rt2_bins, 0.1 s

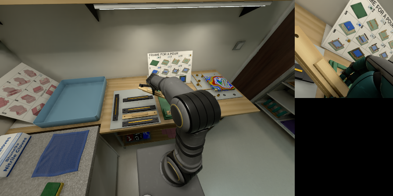R 512 16 141, 0 1 -100, 88 -48 0, 31, tips 15 17 104, 18 61 105, 2 60 107. Base. Head -9 49. Camera 17 147 654, 65 -10 -75, -15 -99 0

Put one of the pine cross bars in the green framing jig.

0 126 106 127 128 128 106 201 128 128 128 128 128 128 128 128 128 128 128 128 128 128
